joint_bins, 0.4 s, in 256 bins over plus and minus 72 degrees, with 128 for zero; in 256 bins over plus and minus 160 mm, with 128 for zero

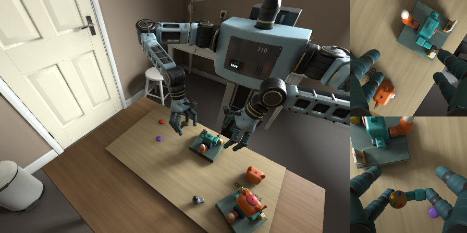R joints 97 60 -109 127 -97 51 -102, 414 -111 123, 19 40 -90, 97 -20 12, 72, tips 19 -44 131, 19 44 131, -19 31 132, -19 -28 131. L joints 90 49 -91 128 -96 73 -72, 389 73 170, 14 -26 -96, -88 -47 0, 77, tips 19 47 131, 19 -47 131, -19 -46 131, -19 46 131. Torso joints 674. Base. Camera 814 119 650, -58 -41 -71, -58 81 1

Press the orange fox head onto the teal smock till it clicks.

129 108 129 132 119 128 144 165 128 128 128 128 128 128 128 128 128 128 128 128 124 153 122 139 102 130 180 174 128 128 128 128 128 128 128 128 128 128 128 128 127 128 128 128
